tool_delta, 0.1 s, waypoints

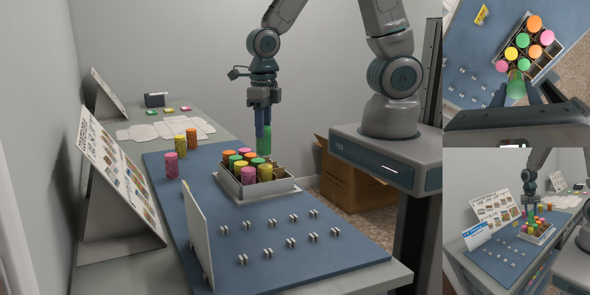R 99 273 929, -1 100 0, 45 1 89, 40. Camera 467, -2 32 95, 100 5 0

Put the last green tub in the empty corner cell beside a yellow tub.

R466521505500500500498
